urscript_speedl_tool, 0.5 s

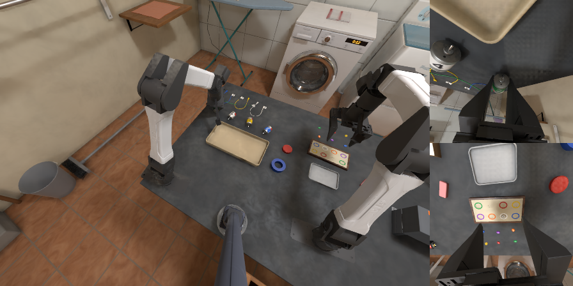R 478 515 345, 2 100 -5, -93 3 36, 75. L 6 615 610, 5 86 51, -100 3 5, 29. Camera 632, 0 84 55, 100 0 0

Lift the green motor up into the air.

speedl(in_tool([0.000, 0.000, 0.000, 0.00, 0.00, 0.00]), a=5) # right
rq_move(0) # right
speedl(in_tool([0.000, 0.003, -0.018, -0.02, 0.05, 0.02]), a=5) # left
rq_move(197) # left
